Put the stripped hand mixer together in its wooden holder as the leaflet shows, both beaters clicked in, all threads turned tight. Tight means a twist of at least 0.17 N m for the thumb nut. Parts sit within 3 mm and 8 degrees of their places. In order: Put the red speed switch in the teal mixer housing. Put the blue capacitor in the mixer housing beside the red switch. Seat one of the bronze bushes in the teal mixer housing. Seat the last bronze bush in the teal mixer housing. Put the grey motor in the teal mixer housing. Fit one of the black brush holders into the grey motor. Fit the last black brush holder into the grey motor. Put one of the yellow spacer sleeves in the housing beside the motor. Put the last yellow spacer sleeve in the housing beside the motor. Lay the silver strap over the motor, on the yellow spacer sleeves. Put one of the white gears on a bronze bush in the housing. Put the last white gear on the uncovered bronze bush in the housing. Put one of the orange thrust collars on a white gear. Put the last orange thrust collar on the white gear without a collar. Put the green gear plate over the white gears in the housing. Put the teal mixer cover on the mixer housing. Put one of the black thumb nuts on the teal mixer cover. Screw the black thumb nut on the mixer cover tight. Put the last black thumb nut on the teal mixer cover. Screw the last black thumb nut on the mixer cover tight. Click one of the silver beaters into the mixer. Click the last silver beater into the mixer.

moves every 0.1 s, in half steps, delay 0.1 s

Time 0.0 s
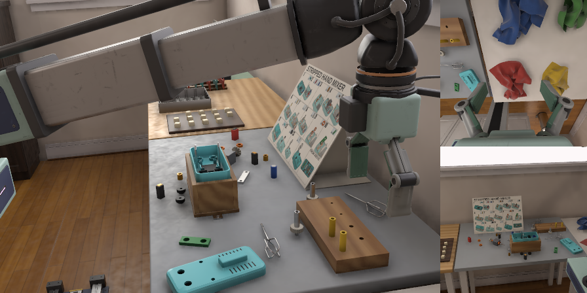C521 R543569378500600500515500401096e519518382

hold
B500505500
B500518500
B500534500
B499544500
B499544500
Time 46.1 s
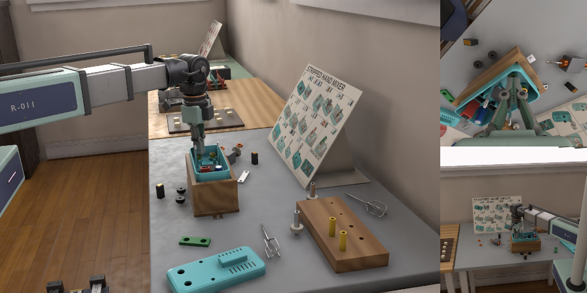C521 R476615540501600500543500590000e457557523

hold
R500498500
R500492500500500500512
R500480500
R502464506500506500500
R513450529500528500500
R525444557500554500500
R536456578500576500500
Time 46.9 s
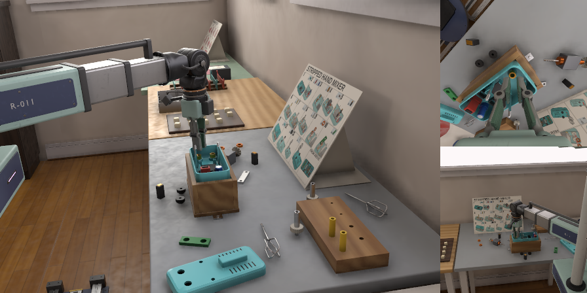C521 R476610541501600500547500588012e457553524

R540472586500586500540
R540492584500590502540
R538504582500590500533
R536512578502590500500
R535518574502590500500
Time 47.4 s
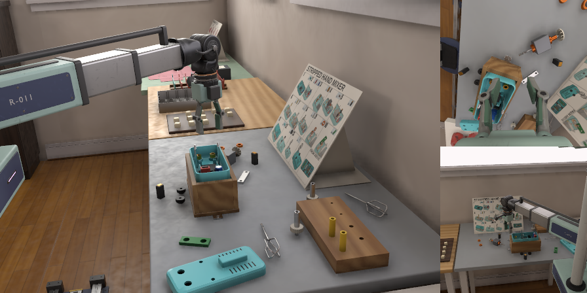C521 R484605559501600499590500544056e467549543

R535526572502590500500
R535534570502590500500
R531546571500590500500
R529556565500586500500
R525568555500580500500
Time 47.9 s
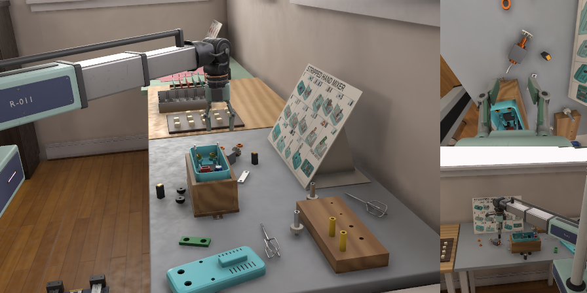C521 R491611574500600499598500482056e475555557

R520578539502568500500
R513574523502548500500
R507564512502528500500
R502544504
R500526500
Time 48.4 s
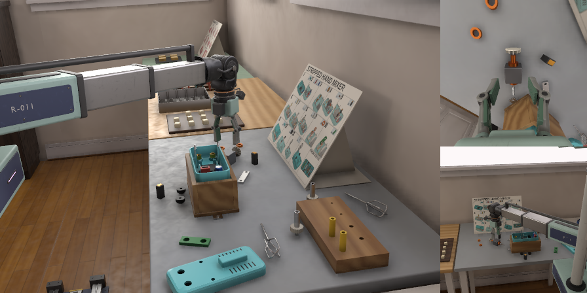C521 R495625580500600500585500447056e478567562

hold
hold
R500500500
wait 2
R500510502
R500520504
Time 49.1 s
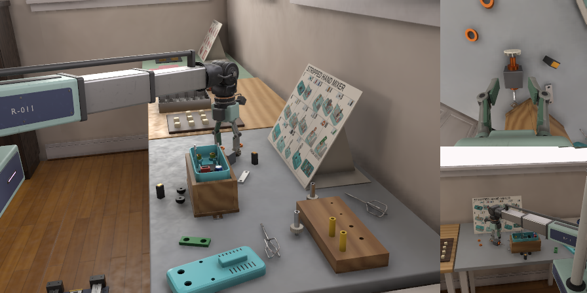C521 R495627580500600500584500446056e478568562

R502536504
R502546504
R500544502
R500534500
hold
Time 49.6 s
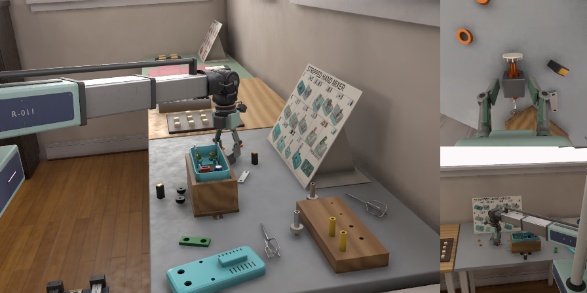C521 R495635581500600500584500446056e478574563

hold
hold
hold
R500500500500500500472
hold
hold
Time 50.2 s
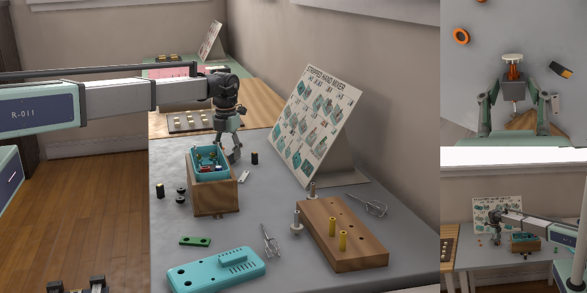C521 R495636581500600500584500446053e478576563

hold
R500498500500502500500
R500486500500506500500
R500466498500514500500
R498426490500536500500
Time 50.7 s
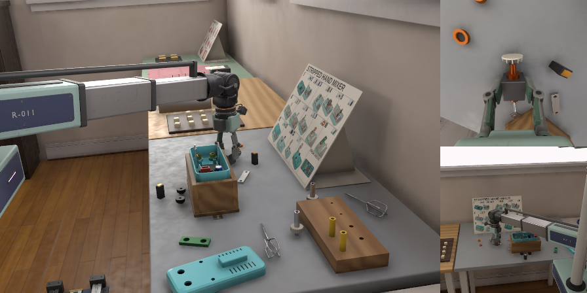C521 R495635581500600500583500445041e478576563

R495394482500558500500
R493376472500578500500
R492380464500586500500
R490394454500590500500
R490406448500590500500
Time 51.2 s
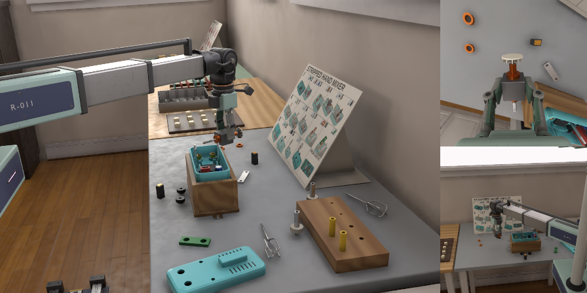C521 R494615576500600500551500414041e477559559

R487416443500592500500
R485426439500592500500
R485434433500592500500
R485440429500592500500
R484448423500590500500
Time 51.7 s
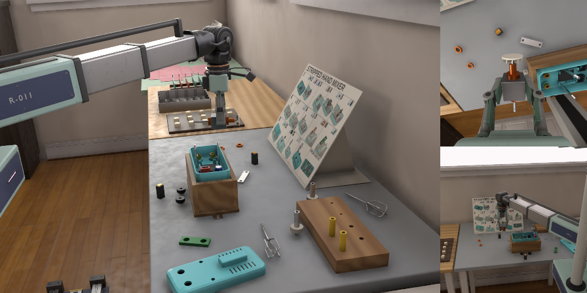C521 R491599564500600500490500401041e474545548

R482454419500590500500
R480460415500590500500
R480466409500592500500
R480476403500592500500
R477486395500592500500
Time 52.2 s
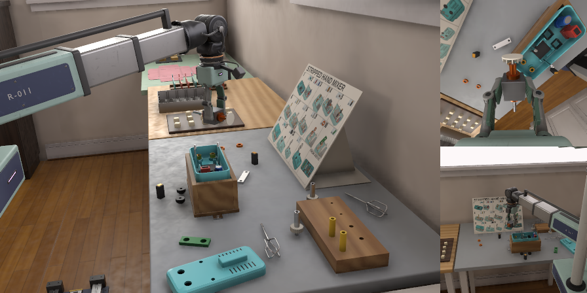C521 R487590545500600500428500431041e468536529

R475506389500590500500
R475528389500586500500
R480560413500568500500
R487582443500548500500
R495582472498528500500
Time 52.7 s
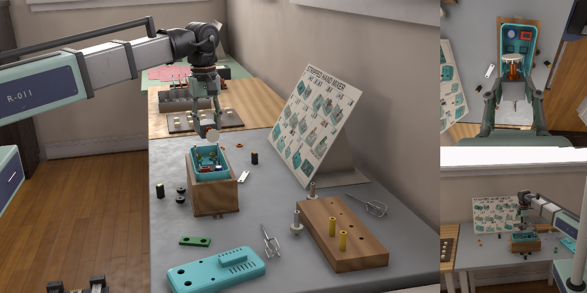C521 R483596527500600500403500475041e463540513

R498568490
R500544498
R500524500
hold
hold
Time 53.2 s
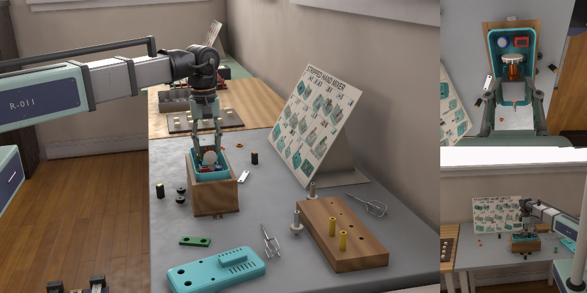C521 R482607525500600499401500484041e462551510

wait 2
R500500498
R500502498502498500500
R500506498
R500510498
R500512498
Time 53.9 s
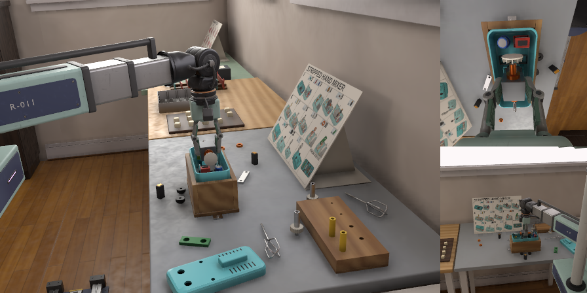C521 R482609524500600500401500483041e462552509

R500512500
R500512500
R500512500
R500514500
R500514500
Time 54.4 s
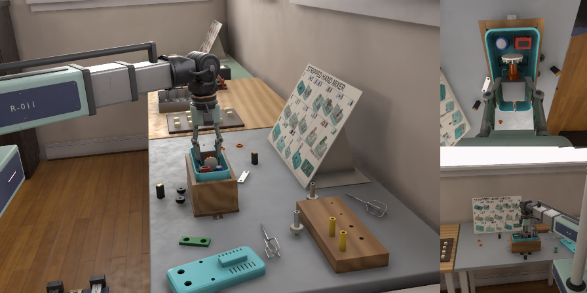C521 R482611524500600500401500483041e462554509

R500514500
R500512500
R500512500
R500516500
R500518500
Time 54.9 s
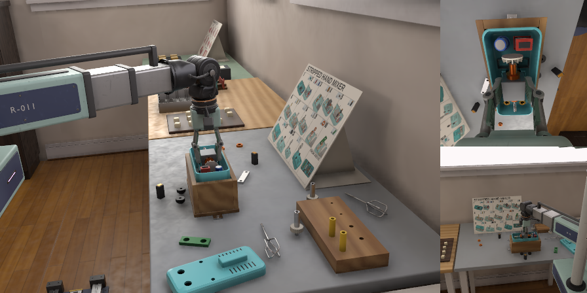C521 R482614524500600500401500483041e462557509

R500520502
R500522502
R500522502
hold
hold
R500508500
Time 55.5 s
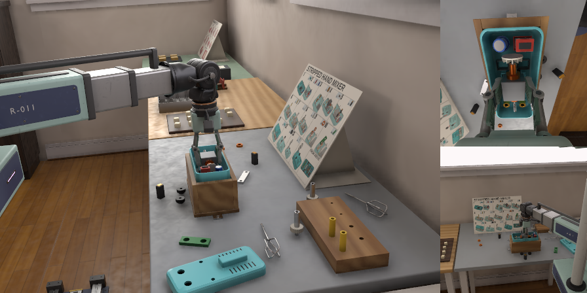C521 R482615524500600500401500483041e462558509

R500500500
R500498500
R498500500500500500510
R498500500500500500504
hold
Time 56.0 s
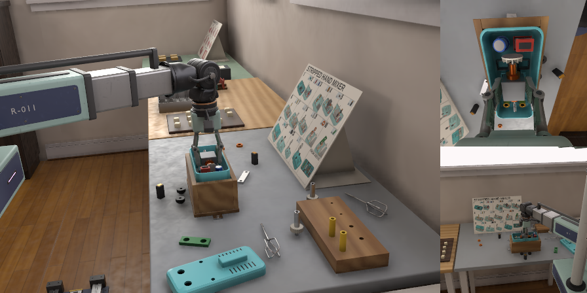C521 R482615524500600500401500483049e462558509

hold
R502498500
R502484500
R500464500
R500422500
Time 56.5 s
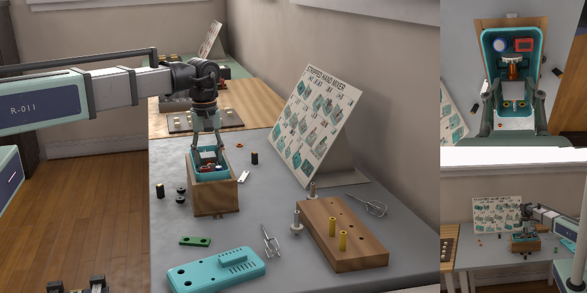C521 R482613524500600500401500483046e462556509

R492390498500498500500
R454398500500484500500
R408434500500466500486
R370490500500446500500
R356536501498432500500
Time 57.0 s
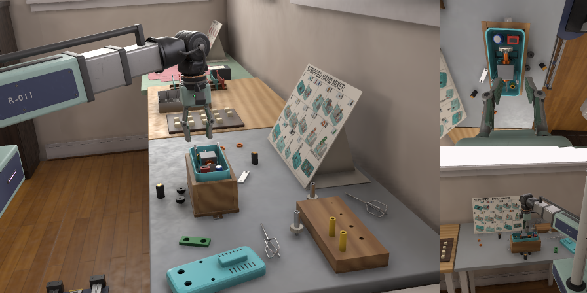C521 R471598524501600500405501469031e452543508

R366578500498424502500
R386602501500424502500
R416612500500434502500
R444610501500446500500
R468592501500462500500
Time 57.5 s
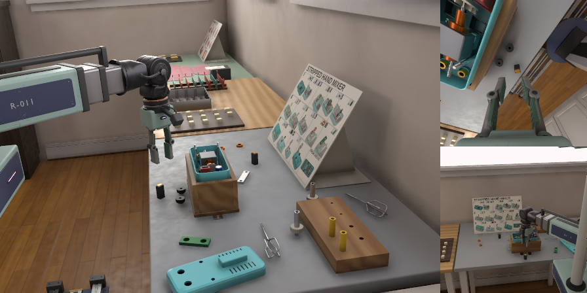C521 R449616525500600500431500428032e432559507

R486572501500476500500
R494546500
R498526500
hold
hold
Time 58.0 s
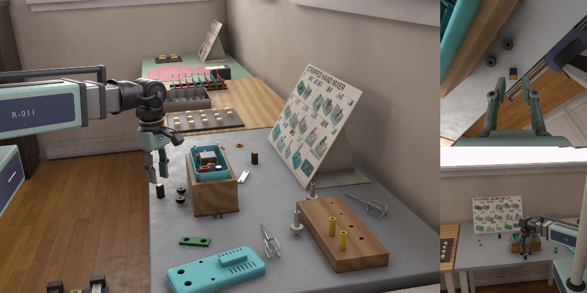C521 R448626525500600500439500421032e430567507

hold
R500506500
R500514500
R500524500
R500530500
R500526500
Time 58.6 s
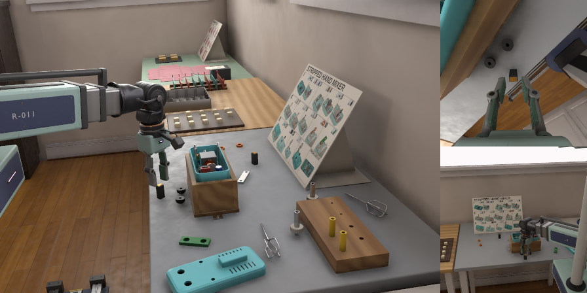C521 R448629525500600500439500421032e430568507

R500520500
hold
hold
hold
hold
R500500500502500500478
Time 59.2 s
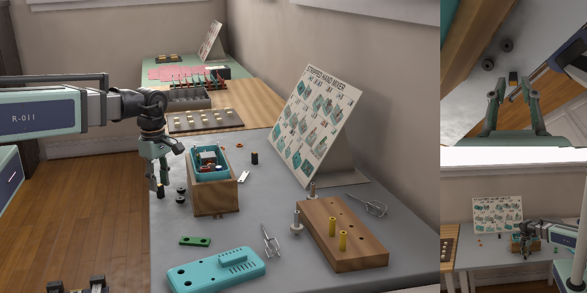C521 R448632525500600500439500421032e430571507

hold
hold
hold
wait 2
R500492500500502500500
R500480500500504500500
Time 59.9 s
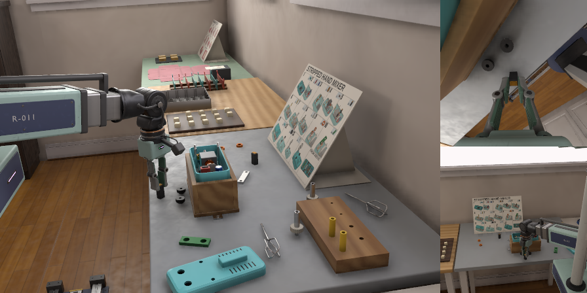C521 R448632525500600501439501421017e430571507

R504450500500512500500
R512412497500526500500
R526380493500540500500
R544366488500554502500
R565370481500562502500
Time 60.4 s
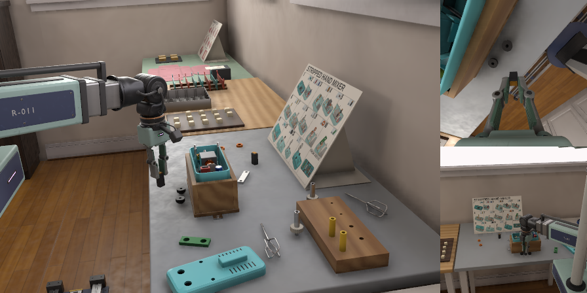C521 R450618524500600501427501431017e433557506

R587384474498568502500
R607408469498566500500
R623436464498562500500
R619478467500552498500
R595522474500540500500
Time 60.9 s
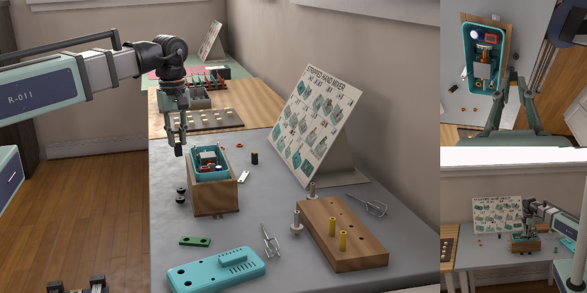C521 R469598519499600500405499469017e452543503

R561552483500526498500
R530560491
R512548495
R502532498
R500516500500500500500
